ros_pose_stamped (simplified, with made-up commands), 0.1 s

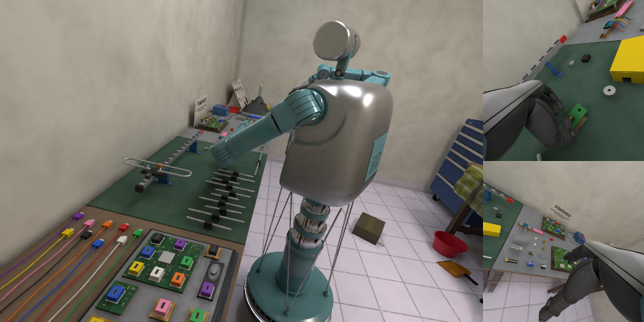R 414 -401 1085, 0 0 -100, 100 0 0, 96, tips 15 -12 123, 21 106 124, 4 106 125. L 488 90 814, -1 -4 -100, -96 -28 2, 11, tips 18 -28 107, 17 -66 108, 7 -43 74. Base. Camera -285 946 1376, 55 -71 -44, -74 -66 14
right_pose: {position: {x: 0.4136, y: -0.4010, z: 1.0850}, orientation: {x: -0.707, y: -0.707, z: 0.001, w: 0.001}}
right_gripper: {position: 0.0960}
right_thumb: {thumb_x: 0.0150, thumb_y: -0.0120, thumb_z: 0.1231}
right_index: {index_x: 0.0212, index_y: 0.1056, index_z: 0.1242}
right_middle: {middle_x: 0.0041, middle_y: 0.1063, middle_z: 0.1253}
left_pose: {position: {x: 0.4876, y: 0.0896, z: 0.8140}, orientation: {x: 0.798, y: -0.602, z: 0.009, w: 0.018}}
left_gripper: {position: 0.0113}
left_thumb: {thumb_x: 0.0177, thumb_y: -0.0283, thumb_z: 0.1065}
left_index: {index_x: 0.0175, index_y: -0.0661, index_z: 0.1082}
left_middle: {middle_x: 0.0066, middle_y: -0.0432, middle_z: 0.0744}
base: {forward: 0.0000, left: 0.0000, turn_left: 0.000}

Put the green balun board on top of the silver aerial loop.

right_pose: {position: {x: 0.4136, y: -0.4011, z: 1.0850}, orientation: {x: -0.707, y: -0.707, z: 0.000, w: 0.000}}
left_pose: {position: {x: 0.4869, y: 0.0897, z: 0.8149}, orientation: {x: 0.845, y: -0.535, z: 0.004, w: 0.005}}
left_thumb: {thumb_x: 0.0177, thumb_y: -0.0279, thumb_z: 0.1064}
left_index: {index_x: 0.0174, index_y: -0.0661, index_z: 0.1081}
left_middle: {middle_x: 0.0066, middle_y: -0.0433, middle_z: 0.0745}
